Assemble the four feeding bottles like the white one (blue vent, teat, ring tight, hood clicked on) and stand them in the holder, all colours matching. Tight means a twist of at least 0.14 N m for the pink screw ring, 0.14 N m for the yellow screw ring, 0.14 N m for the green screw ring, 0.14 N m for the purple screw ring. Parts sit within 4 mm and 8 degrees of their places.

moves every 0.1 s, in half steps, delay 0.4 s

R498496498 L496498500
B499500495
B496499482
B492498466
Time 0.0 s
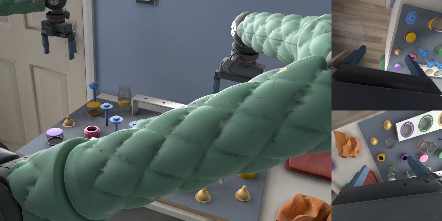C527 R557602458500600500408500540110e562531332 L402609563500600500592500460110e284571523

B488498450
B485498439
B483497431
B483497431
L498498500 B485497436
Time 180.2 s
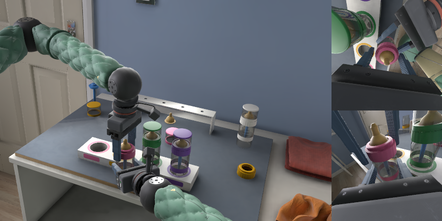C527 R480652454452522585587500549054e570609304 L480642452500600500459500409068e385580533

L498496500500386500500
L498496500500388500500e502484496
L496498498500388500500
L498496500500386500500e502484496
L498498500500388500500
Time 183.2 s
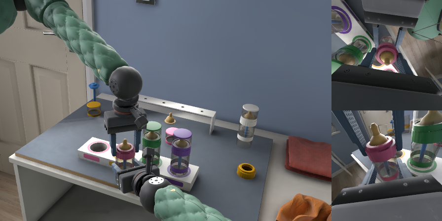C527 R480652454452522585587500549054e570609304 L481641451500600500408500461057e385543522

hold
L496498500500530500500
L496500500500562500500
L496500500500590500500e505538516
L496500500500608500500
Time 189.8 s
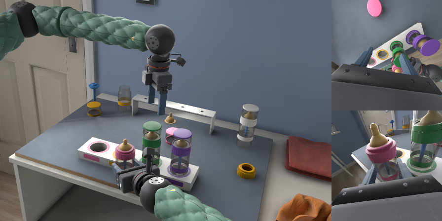C527 R480652454452522585587500549054e570609304 L502621486500600499547499412075e384567531

L538572561502448498500e534540496
L529568548500460498500e532538496
L514558527500478498500e526536498
L505546512502490498500
L500530500
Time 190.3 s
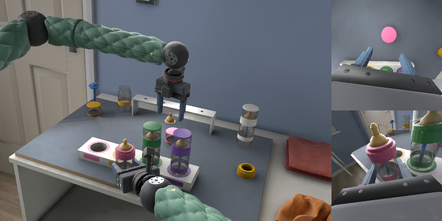C527 R480652454452522585587500549054e570609304 L514637504499600500585500447075e390574531

L498514498500500500500
hold
hold
hold
L496514498
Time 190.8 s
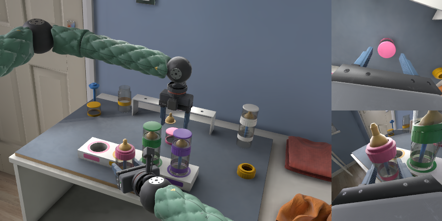C527 R480652454452522585587500549054e570609304 L518652511500600500594500465075e393580531

L496534496
L498542496
L498538498
L498526500
L496512500
hold
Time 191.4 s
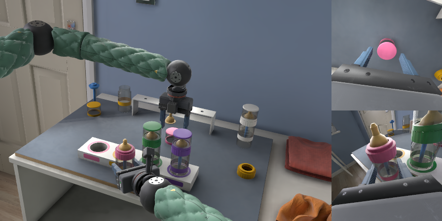C527 R480652454452522585587500549054e570609304 L518654511500600500594500465075e394583531

hold
L498498500500500500474
hold
hold
hold
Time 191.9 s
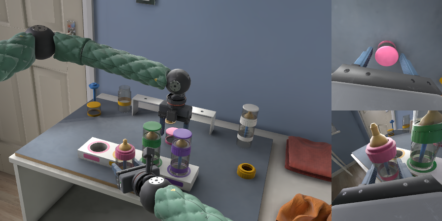C527 R480652454452522585587500549054e570609304 L518662511500600500594500465075e394586531

hold
hold
hold
L498496500500500498496
hold
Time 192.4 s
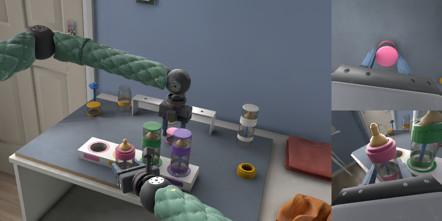C527 R480652454452522585587500549054e570609304 L518662511500600500594500465053e394586531

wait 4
L496478498
L493456491
L482430475
L471414458e490460497
L464404447e486454497
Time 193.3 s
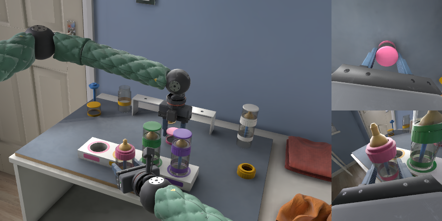C527 R480652454452522585587500549054e570609304 L518662511500600500594500465053e394586531

L460406443e486458497
L460410441e490462495
L460412441e492462493
L460412441e490462493
L456414437e488462493
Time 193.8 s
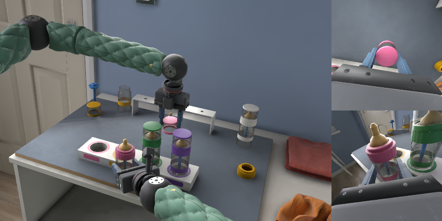C527 R480652454452522585587500549054e570609303 L513645503501600501594500465053e390576531

L451430428e490468493
L446448418e492474493
L442472412e494482496
L438490406e498488496
L436506405e502496498
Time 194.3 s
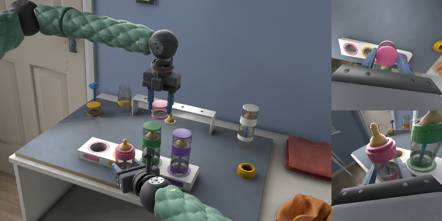C527 R480652454452522585587500549054e570609304 L503622487501600501594500465053e384564530

L438520407e508502499
L449540422e514514501
L462554441e518524503
L474554464e516528505
L487542485
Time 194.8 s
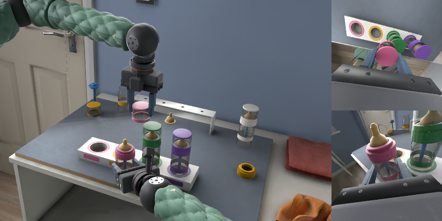C527 R480652454452522585587500549054e570609304 L489616464501600501594500465053e381558529

L494526498
L498514500500500500505
hold
hold
hold
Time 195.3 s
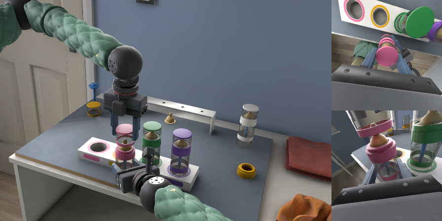C527 R480652454452522585587500549054e570609304 L481628451500600500594500465053e383561529

hold
hold
L498502498
L498506496500502500500
L496506498500514500500
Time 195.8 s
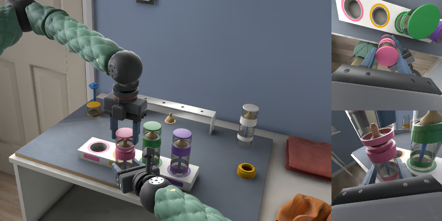C527 R480652454452522585587500549054e570609304 L481630451500600500594500465054e383562530

L496504500500526500500
L498504500500534500500
L498502500500538500500e506516502
L498500500500538500500
L498498500500536500500
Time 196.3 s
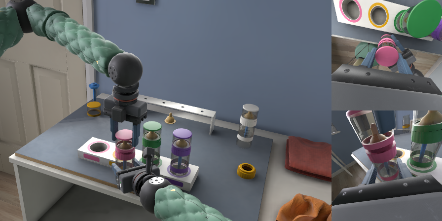C527 R480652454452522585587500549054e570609304 L481631451500600500591500459055e384563530

L498498500500522500500
hold
hold
L496504500500500498490
L496512500
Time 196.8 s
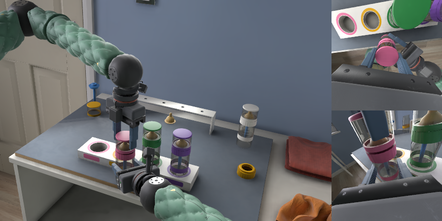C527 R480652454452522585587500549054e570609304 L481632451500600500575500434055e384566530

L498516500
L498522500
L498524498
L498524498
hold
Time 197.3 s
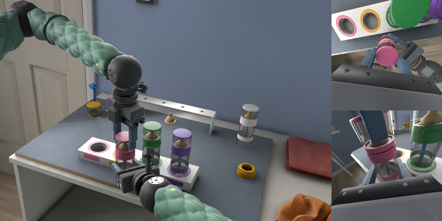C527 R480653454452522585587500549054e570609304 L481633451500600501573500431055e384567531

hold
R498496500500500500532 L498514500
L498504498
L498496498e502500500
L498490498e502494498
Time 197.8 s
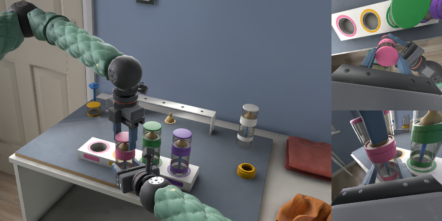C527 R480653454452522585587500549054e570609304 L481633451500600501573500431055e385567531

L498488498
L496488500
L496490500
hold
hold
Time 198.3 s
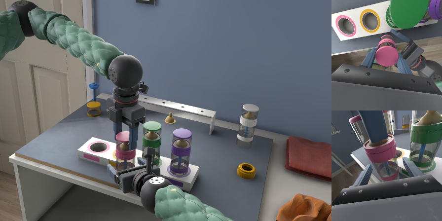C527 R480653454452522585587500549086e570609303 L481633450500600500573500431055e385566530

hold
hold
L496476500
L496450502
R496498500 L489420511500496500500
L478410523500492500500e464468499
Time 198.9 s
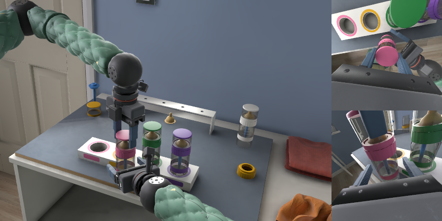C527 R480652454452522585587500549086e570609304 L481631450500600500573500431055e384565530

L456434549500482500500e431478509
L439476572500474500500e408504520
L428508587498470500500e396530525
L428524589500468500500e394534523
L432530583500470500500e403536517
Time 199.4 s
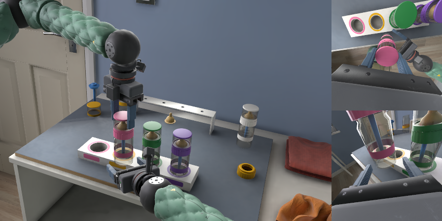C527 R480652454452522585587500549086e570609304 L478616454501600500575500434055e379559530

L439524572500472500500e415532510
L452518553500480502500
L467514536502486502500
L485508519
L493506508500498500500
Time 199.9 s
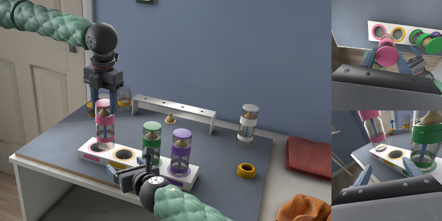C527 R479652454452522585587500549086e570609304 L461619475501600500590499457055e352563534

hold
hold
hold
hold
hold
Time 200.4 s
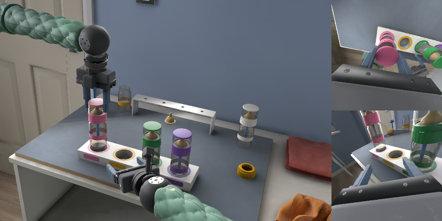C527 R479652454452522585587500549086e570609304 L455623482500600500594500465055e341568535

L500498496
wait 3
L498510498
L498522498
L498522500
L498512500
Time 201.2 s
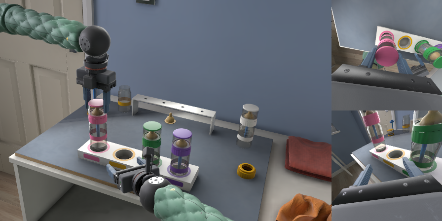C527 R479652454452522585587500549086e570609304 L455623482500600500594500465055e341568535

hold
hold
hold
L500510498
L500522500
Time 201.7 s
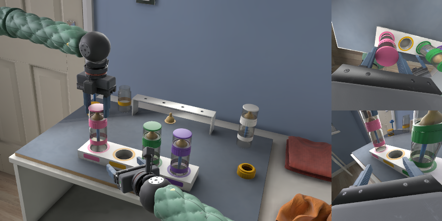C527 R479652454452522585587500549086e570609304 L455628482500600500594500465055e341570536

L498522500e506508502
L498510500500498498517
L498502498
L498500498500500500500
hold
hold
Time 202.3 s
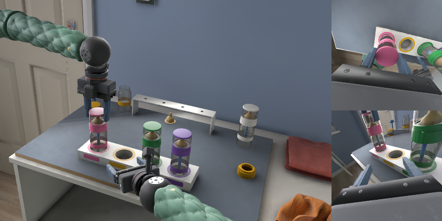C527 R479653454452522585587500549086e570609304 L455631482500600500594500465055e342571536

L498496498
hold
hold
hold
L498478500
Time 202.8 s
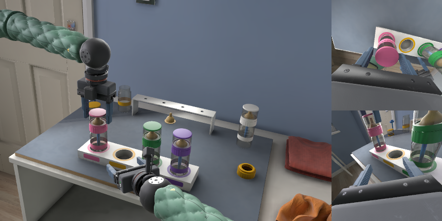C527 R479652454452522585587500549086e570609304 L455632482500600500594500465072e342571536

L500458504
L504444530
L508444561500500500494
L510466587e484502499
L513490601e486510501
L513506607e490518503
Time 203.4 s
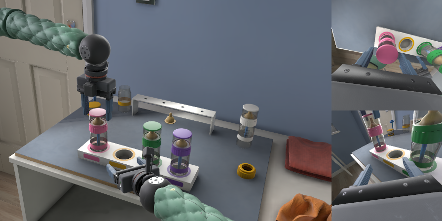C527 R479652454452522585587500549086e570609304 L455628482500600500594500465072e341570536

L513510607e494524506
L513510605e504518504
L515512607
L515512605
L515512605
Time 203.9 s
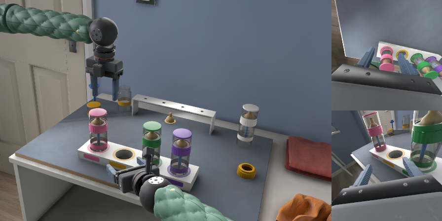C527 R479652454452522585587500549086e570609304 L458622504500600499594500465066e336570536

L515510607
L515512607e526510504
L513510605e530508504
L515510605e536510504
L513516597e540514505
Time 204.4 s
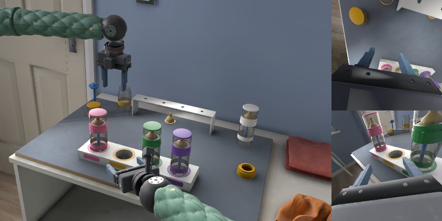C527 R479652454452522585587500549086e570609304 L461625530500600499594500465066e335575537

L512524581e540518505
L508528553e532518504
L504528524
L500522504
L498510498
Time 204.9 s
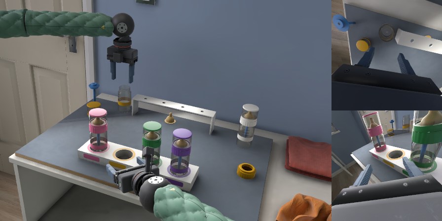C527 R479652454452522585587500549086e570609304 L465629560500600499594500465066e340577537

L500500496
hold
hold
hold
L500512498
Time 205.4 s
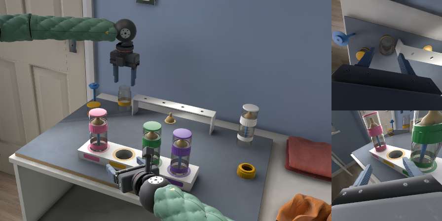C527 R479652454452522585587500549086e570609303 L466636568500600500594500465066e342580538

L500526498
L498532498
L498526498
L498518496
L500508496
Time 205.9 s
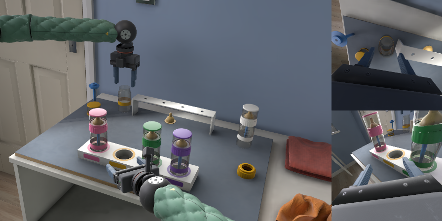C527 R479652454452522585587500549086e570609303 L466638568500600500594500465066e343580538

hold
hold
L498496498500500500476
hold
hold
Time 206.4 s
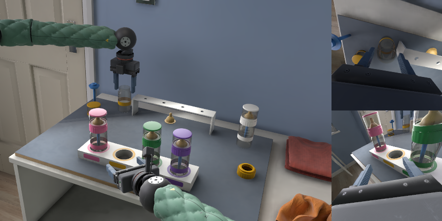C527 R479652454452522585587500549086e570609303 L466643567500600500594500465066e343583538

hold
hold
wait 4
L500496498500500500495
hold
hold
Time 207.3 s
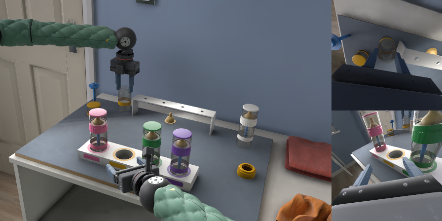C527 R479652454452522585587500549086e570609303 L466643567500600500594500465046e343583538

hold
L498476498
L498450496
L501418490e512468495
L502400478
L505394458
L506408436
L510442414
L511470395500500500500e516482497
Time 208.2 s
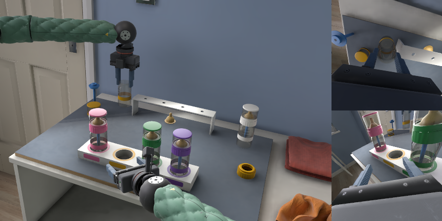C527 R479652454452522585587500549086e570609303 L466635567500600500594500465046e342580538

L512492385
L512496387
L512498385
L512496385e532490498
L512496383e538486497
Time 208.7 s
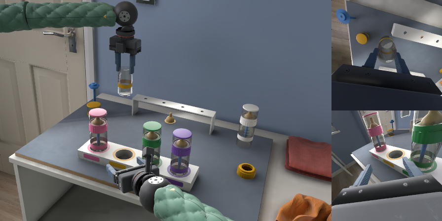C527 R479652454452522585587500549086e570609303 L468617552500600500594500465046e343571536

L514496383e542488497
L512498385e544492497
L512496383e550488495
L512496387e555486494
L512496385e559484492
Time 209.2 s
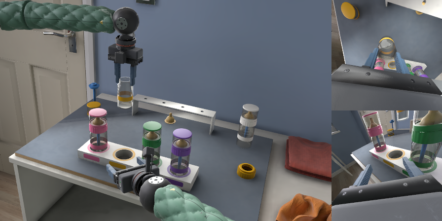C527 R479652454452522585587500549086e570609304 L473616519500600500594500465046e347568536

L512496387e563486490
L512496387e567484487
L512496385e571484485
L512498387e573484483
L510510390e575490483
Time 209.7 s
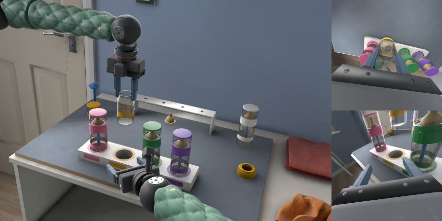C527 R479652454452522585587500549086e570609304 L476616493500600500594500465046e358563534

L509530402e573504485
L505562432e561524492
L500588468e540544503
L497592490e523550510
L496578498
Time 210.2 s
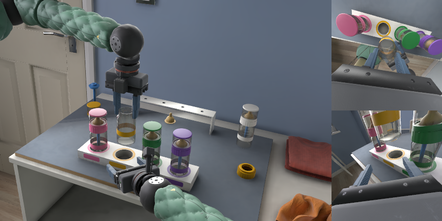C527 R480652454452522585587500549086e570609304 L480617460500600500594500465046e376557530

L498556500
L498540500
L498524500
L496512500
hold
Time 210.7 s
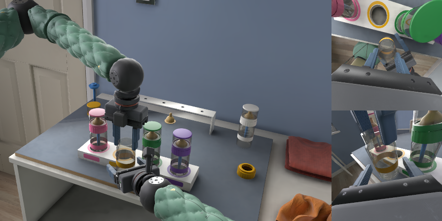C527 R479653454452522585587500549086e570609304 L482637451500600500594500465046e385565530

hold
hold
hold
hold
hold
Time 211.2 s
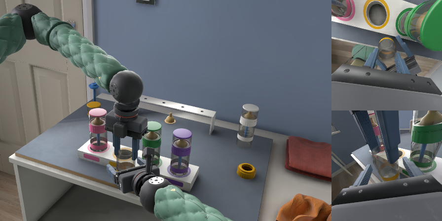C527 R480652453452522585587500549086e570609304 L482643451500600500594500465046e386569531

L498498502
hold
hold
hold
R498498500500500500464 L496498500500500500520
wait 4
